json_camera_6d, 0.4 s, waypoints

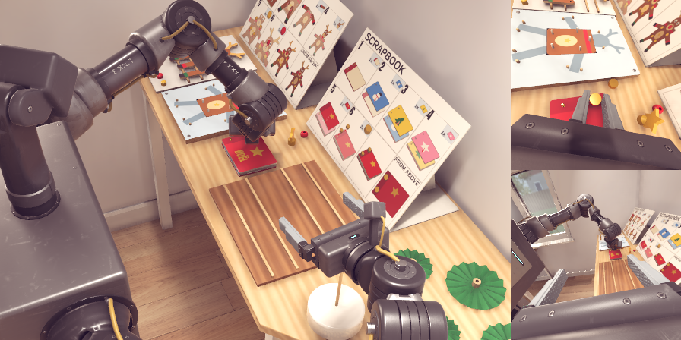R 101 70 1044, -44 -46 77, 89 -32 32, 110. L -11 -104 1649, -3 4 100, 100 -1 3, 23. Camera 1078, 1 -74 -68
{"right": {"position": [0.101, 0.070, 1.044], "rotation": [-0.103, -0.828, -0.552, 0.891, -0.323, 0.318], "gripper": 0.110}, "left": {"position": [-0.011, -0.104, 1.649], "rotation": [-0.015, -0.999, 0.039, 1.000, -0.014, 0.027], "gripper": 0.023}}

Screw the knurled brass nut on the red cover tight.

{"right": {"position": [0.102, 0.070, 1.044], "rotation": [-0.103, -0.828, -0.552, 0.890, -0.324, 0.320], "gripper": 0.110}, "left": {"position": [-0.011, -0.103, 1.649], "rotation": [-0.021, -0.999, 0.047, 0.999, -0.019, 0.034], "gripper": 0.034}}
